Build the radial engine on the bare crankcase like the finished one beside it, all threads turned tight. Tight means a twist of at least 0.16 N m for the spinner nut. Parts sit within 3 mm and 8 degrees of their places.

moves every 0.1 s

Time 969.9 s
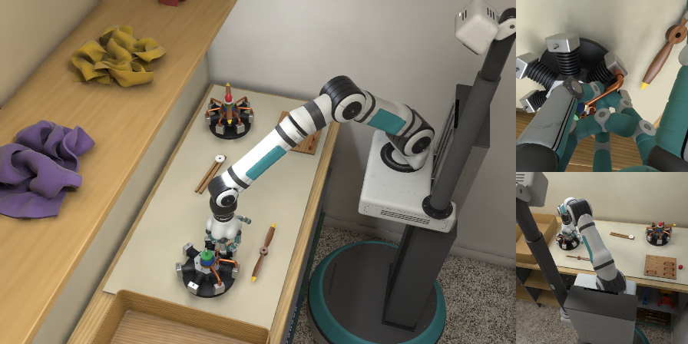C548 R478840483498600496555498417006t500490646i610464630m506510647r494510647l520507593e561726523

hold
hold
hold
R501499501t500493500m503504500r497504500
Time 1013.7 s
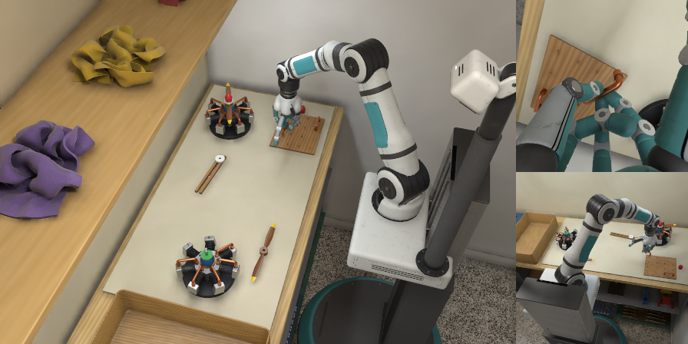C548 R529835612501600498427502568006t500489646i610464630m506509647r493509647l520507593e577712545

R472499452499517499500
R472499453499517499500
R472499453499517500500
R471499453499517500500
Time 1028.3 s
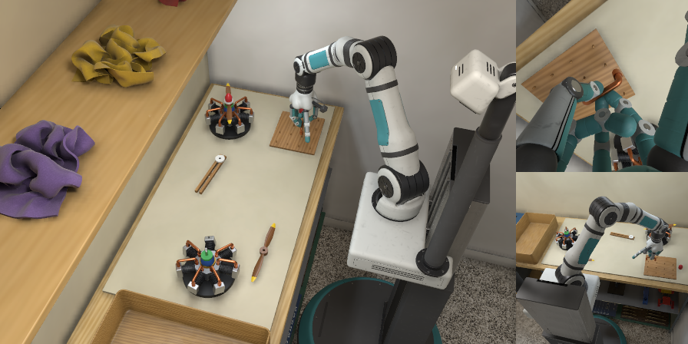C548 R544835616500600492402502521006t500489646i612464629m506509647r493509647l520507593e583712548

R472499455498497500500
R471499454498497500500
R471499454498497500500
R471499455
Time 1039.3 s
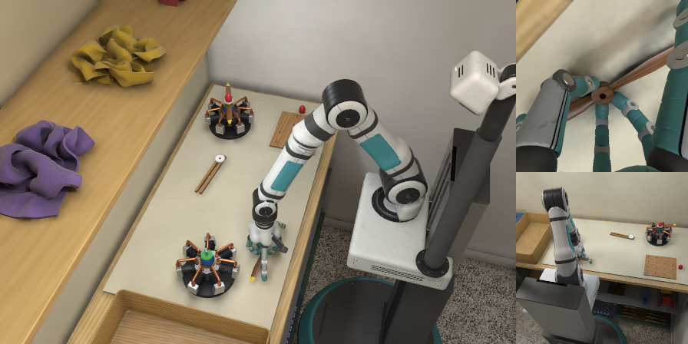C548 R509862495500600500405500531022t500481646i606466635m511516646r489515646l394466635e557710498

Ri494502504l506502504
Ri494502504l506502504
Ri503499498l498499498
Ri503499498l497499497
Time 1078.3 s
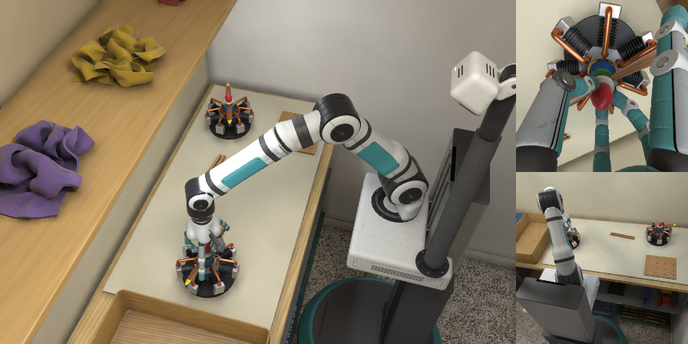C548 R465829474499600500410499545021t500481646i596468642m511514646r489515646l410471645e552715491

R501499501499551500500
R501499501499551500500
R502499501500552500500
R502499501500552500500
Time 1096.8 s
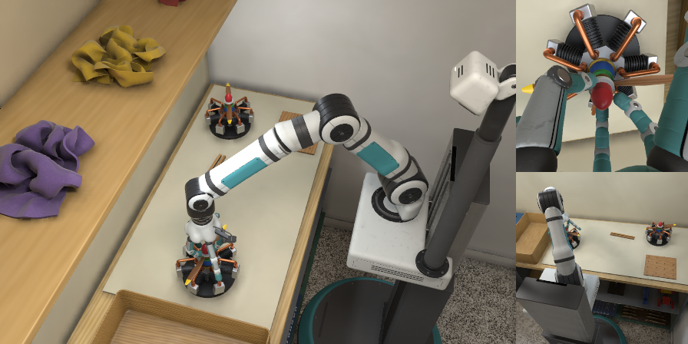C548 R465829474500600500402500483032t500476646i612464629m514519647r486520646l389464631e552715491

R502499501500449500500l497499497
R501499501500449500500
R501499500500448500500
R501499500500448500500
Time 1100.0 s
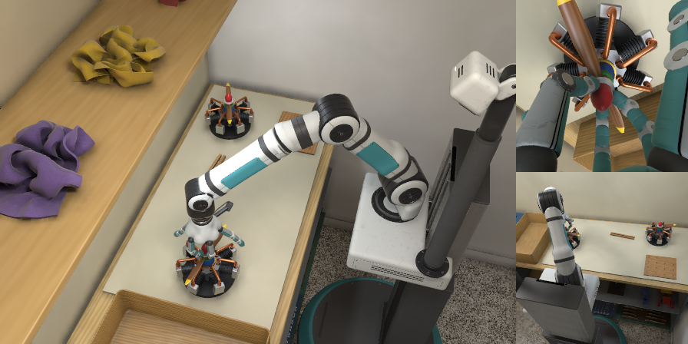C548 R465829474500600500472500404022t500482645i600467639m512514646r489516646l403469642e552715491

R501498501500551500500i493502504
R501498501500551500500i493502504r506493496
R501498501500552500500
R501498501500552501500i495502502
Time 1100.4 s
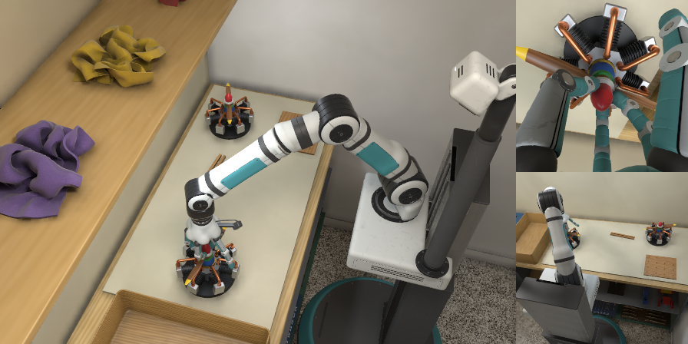C548 R465829474500600500418500443022t500481646i593469643m512514646r489516646l405470643e552715491

R501498501500552500500
R501498501500552500500
R501498501500552500500
R501498501500551500500
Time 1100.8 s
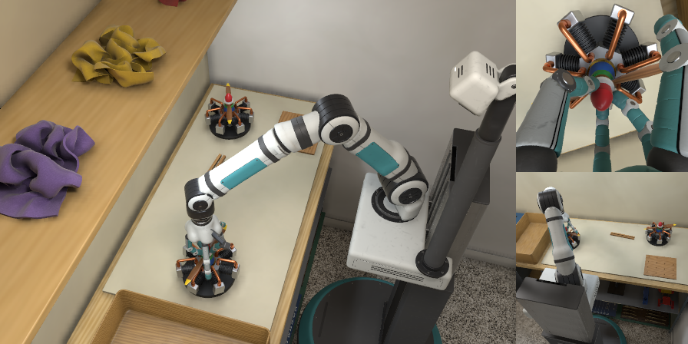C548 R465829474500600500404500527022t500481646i589471645m512514646r489516646l405470643e552715491

R501498501500551500500
R502498501500552501500
R502498501500552501500
R502498501500551500500m490493494
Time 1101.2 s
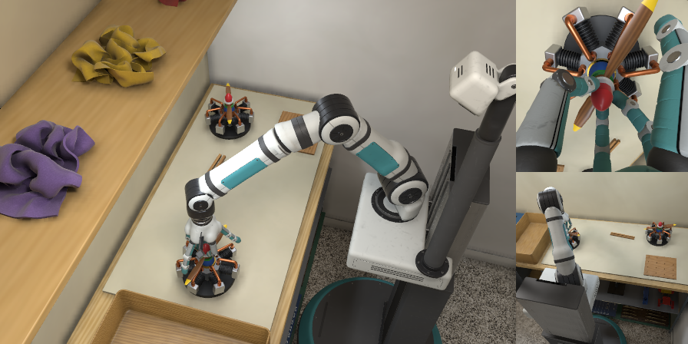C548 R465829474500600500450500586022t500481646i589471645m512514646r489516646l405470643e552715491

R502498501500551500500
R502498501500552500500
R502498501500552500500
R502498501500552500500
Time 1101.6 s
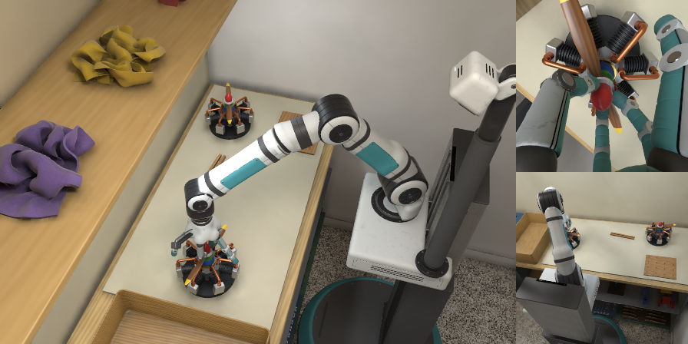C548 R465830474500600500524500597022t500481646i589471645m512515646r489516646l405470643e552715491

R502498501500552501500
R502498501500551501500
R502498500500551500500
R502498500500538500500
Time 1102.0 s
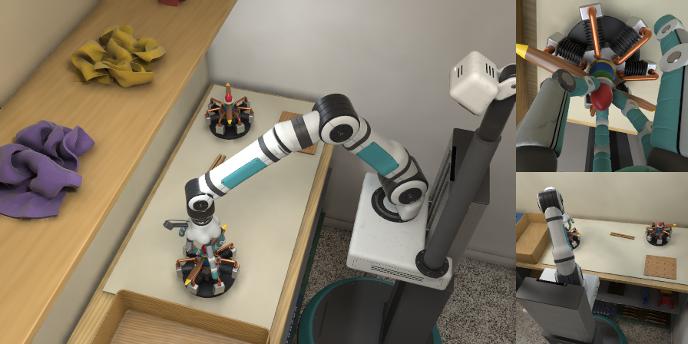C548 R465830474500600500585500552022t500481646i589471645m511515646r489516646l405470643e552715491

R502498500500518500500
hold
hold
R501498501500498500500t500507497m493495496r504495497l496499498
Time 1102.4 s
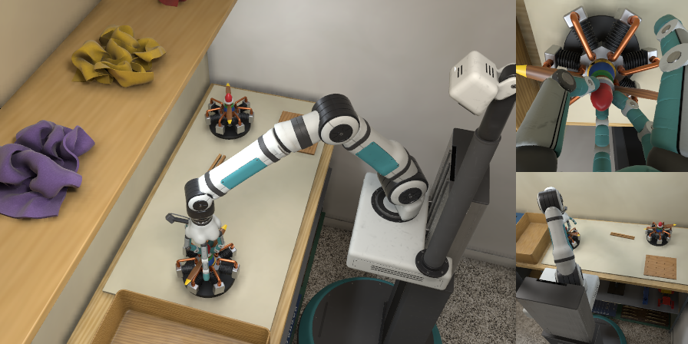C548 R465830474500600500593500538022t500481646i589471645m511515646r489516646l405470643e552715491

R501498501500495500500t500502499m498498499r501499499l499500499
R502498500499490500500t500499500m501500500r500501500l501500500
R502498500499482500500m501501500l501500501
R501498501500468501500t500499500r500501500
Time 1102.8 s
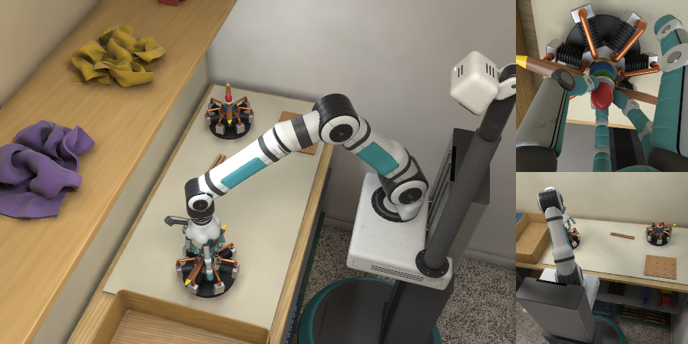C548 R465829474500600500585500552025t500480646i589471645m513516647r488516646l405470643e552715491

R501499501500455501500r499501500
R501499501500450500500t500497500i504499498m502503500r499502500l498499499
R501499501500449500500l497499498
R501499500500448500500i504499498
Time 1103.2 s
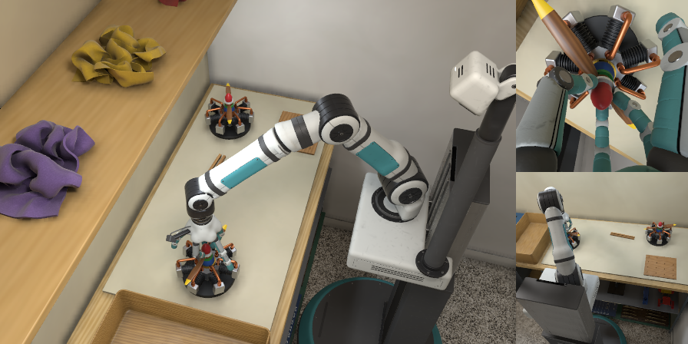C548 R465829474500600500531500595029t500477646i591471644m514518647r487518646l403469642e552715491

R502499500500448500500i511496494r499501500l493498495
R502499501500449500500i514495491l488496491
R501499501500449500500i512496492l490497492
R501499501500449500500i510497492l495498496
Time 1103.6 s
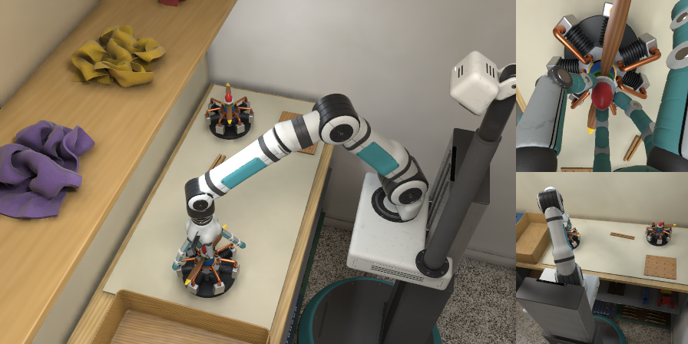C548 R465829474500600500455500589031t500477646i604466636m514519647r486519646l395466636e552715491

R501499501500448500500t500499500i507498495l494498495
R502499501500448500500i505498496l494498494
R502499501500449500500i504499497
R501499500500449500500l497499497
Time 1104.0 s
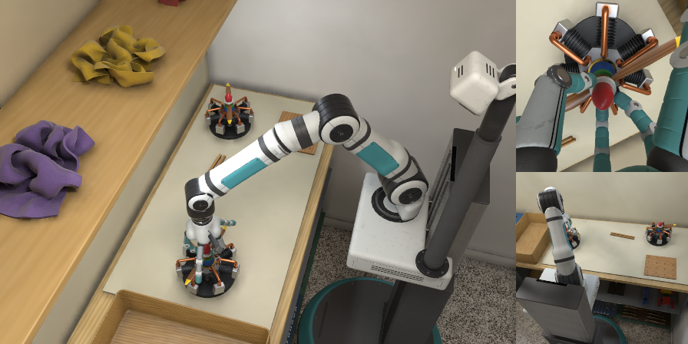C548 R465829474500600500405500533032t500476646i611464630m514519647r486519646l391465632e552715491

R501499500500448500500
R501499501500448500500
R501498501500449500500
R501498501500449500500l496499496
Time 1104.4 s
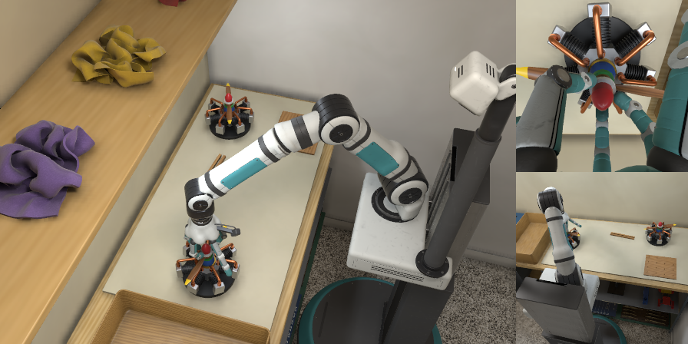C548 R465829474500600500410500457032t500476646i613464629m514519647r486519646l390464632e552715491

R502499500500448500500
R502499500500448500500l497499497
R501499501500449500500
R501499501500449500500
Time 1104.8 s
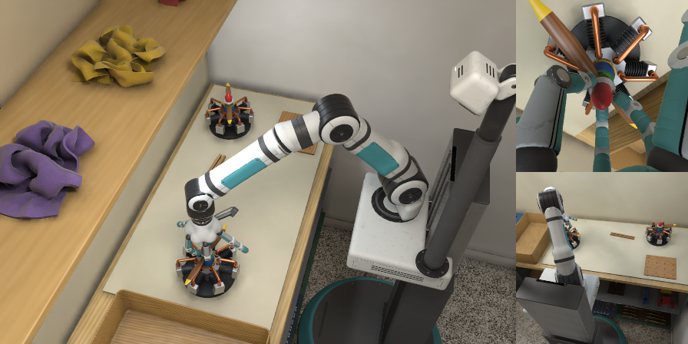C548 R465829474500600500466500406032t500476646i613464629m514519647r486519646l389464631e552715491

R501499501500449500500
R502499500499448500500
R502499501499448500500
R501499501500449501500
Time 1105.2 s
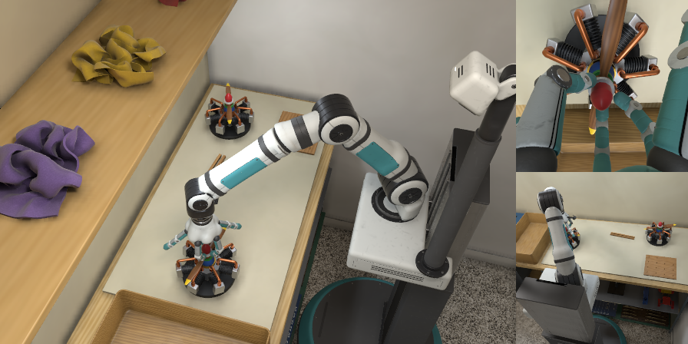C548 R465829474500600500541499409032t500476646i613464629m514519647r486519646l389464631e552715491

R501498501500449501500
R502498500500448500500
R501499501500448500500
R501499501500449500500
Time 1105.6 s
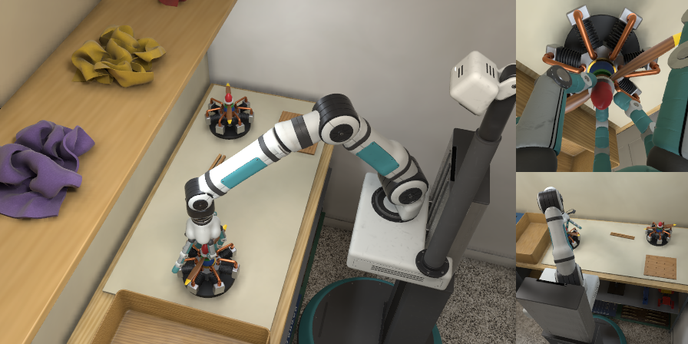C548 R465829474500600500593500464032t500476646i613464629m514519647r486519646l389464631e552715491

R501499501500462501500
R502499500500483501500
R502499500500496500500
hold
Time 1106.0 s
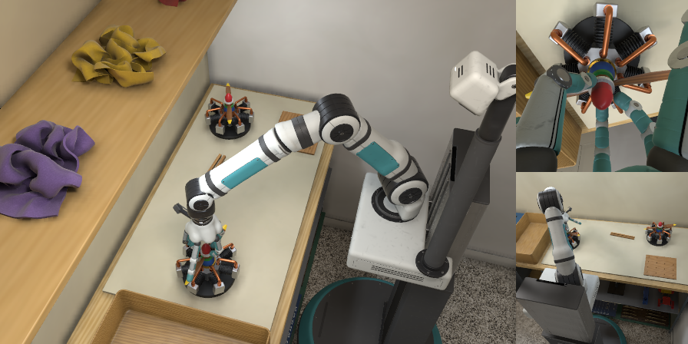C548 R465829474500600500600500498032t500476646i613464629m514519647r486519646l389464631e552715491

R501499501m499499499l498499498
R501499501500502500500t500503500m497497499r502497500
R501499501500503500500t500504500m497496500r503496500
R501499501500507500500t500504500
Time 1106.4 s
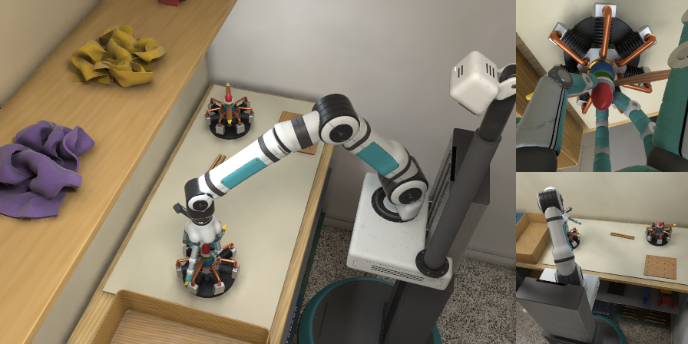C548 R465829474500600500600500496029t500477646i613464629m513518646r487518647l388464630e552715491

R501498501500513500500t500504500m498497500r503496500
R501499501500526501500t500500499m499499499r501499499
R501499501500541501500t500503498i499500501m497497498r502496497l501500501
R502499500500550500500t500506496i496501504m495494496r504493495l504501504
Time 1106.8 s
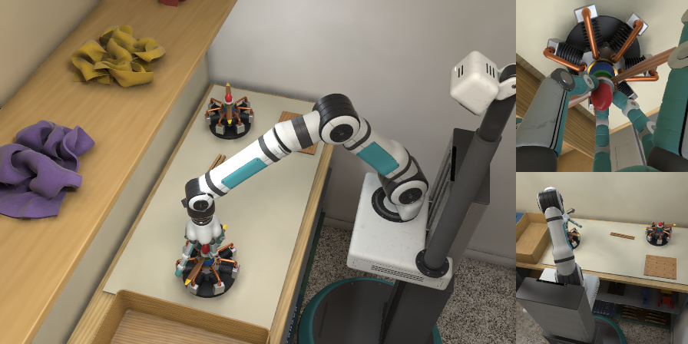C548 R465829474500600500591500458024t500480646i613464629m512516647r489517647l388463630e552715491

R501499500500552500500t500508496i493502506m494493495r505492495l507502506
R501499500500552500500i493502506m494494496r505493497l507503506
R501498501500552500500i494502505l506502505
R501498501500553500500i494502505r504494497l506502505
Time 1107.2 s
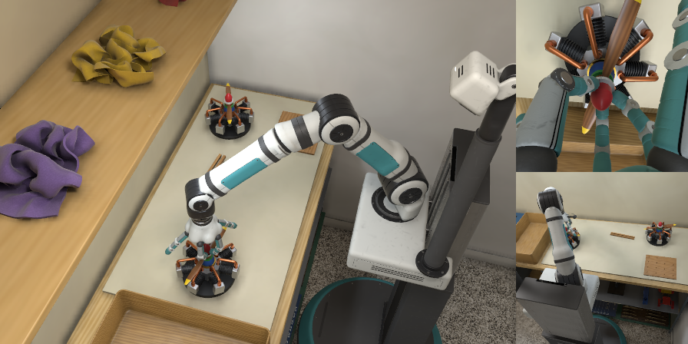C548 R465830474500600500535500406022t500481645i606466635m512514646r489516646l395466636e552715491

R501499501500553500500i494502505l506502504
R501499501500552500500
R501499501500552500500
R501499501500553501500m493494496l505502503
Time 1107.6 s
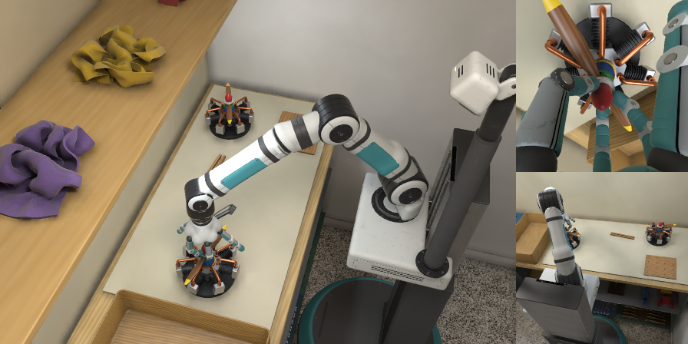C548 R465830474500600500467500405022t500481645i601467640m512515646r489516646l401468640e552715491

R501498501500553501500l506502504
R501498501500548500500
R501499501500541500500
R501499501500537500500
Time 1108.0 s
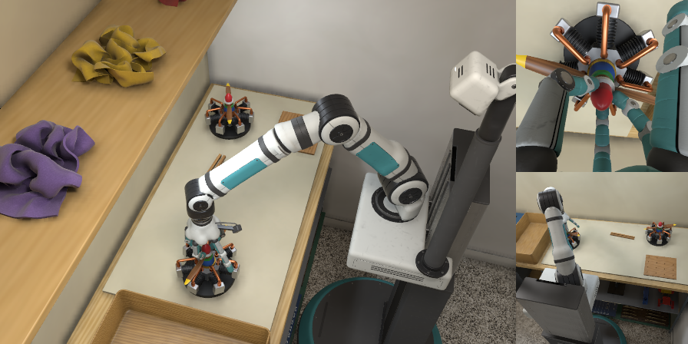C548 R465830474500600500409500459022t500481645i600468640m512514646r489516646l406470644e552715491

R502498501500536500500
R502498501500536500500
R502498501500536500500
R502498501500536500500
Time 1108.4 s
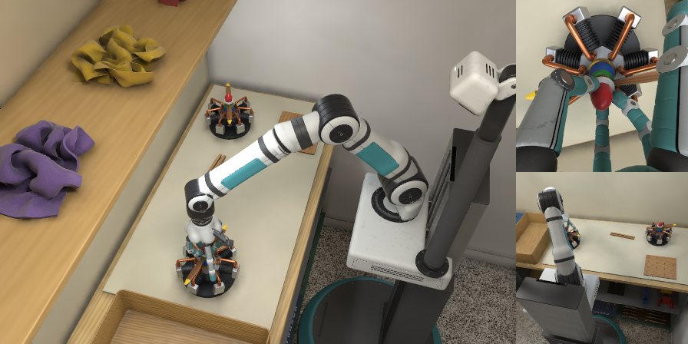C548 R465830474500600501401500512022t500481645i600468640m512515646r489516646l407470644e552715491

R502499501499536500500
R502499501499536500500m492495495l499500499
R501498501500536500500t500506498m492497496r502494497
R501498501500537500500t500507497m489496495r502493497l500500499
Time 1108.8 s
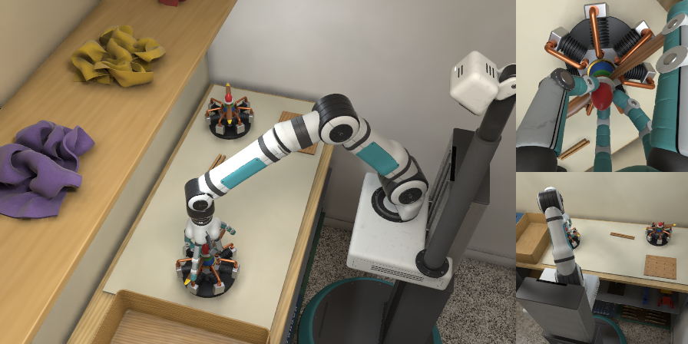C548 R465830474500600500421500561023t500480645i600468640m512515646r491517646l407470644e552715491

R502499501500537500500m493495496l502500501
R502499501500536500500m495495497r501491496l503501501
R502499501500536500500m495495497l504501502
R502499501500536500500
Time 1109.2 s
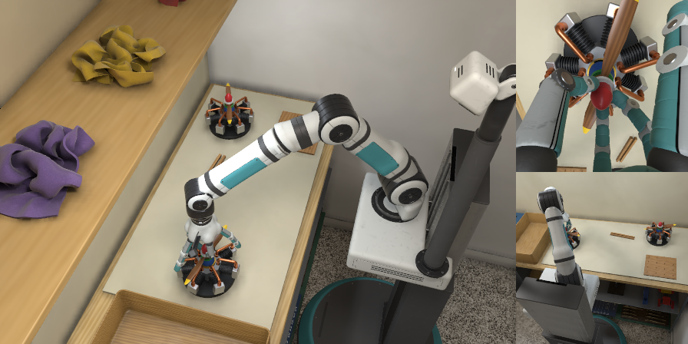C548 R465829474500600500464500593022t500481646i600468640m513513646r490516646l409471644e552715491

R502499501500536500500m491498497r502494498
R502499501500536500500t500508496m489498496r502493497
R502499500500536500500m491497496r501492497
R502499500500527501500m496495497r500492497
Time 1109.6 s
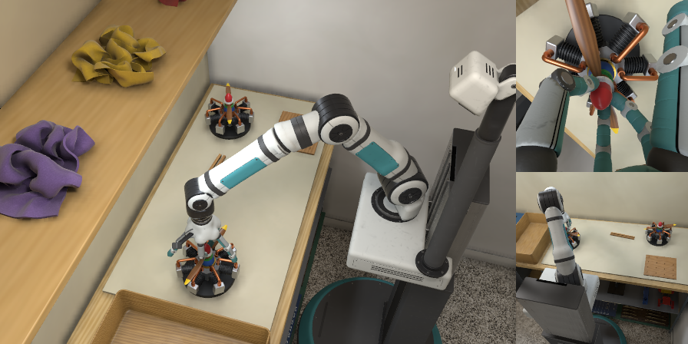C548 R465829474500600500517500598022t500480646i600468640m509515646r491517646l411471645e552715491

R502499500500512501500r499491497
R502499500500503500500
Rr503494497
hold
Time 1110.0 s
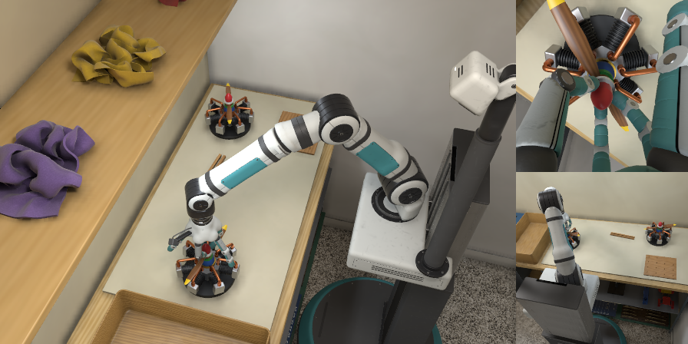C548 R465829474500600500528500596022t500481646i600468640m512515646r488514646l411471645e552715491

Rm494495496r505496497
Rt500508496m493494496r505495497
Rt500516490i501499499m489488491r509489492l497499498
Rt500525483m484481485r514482486
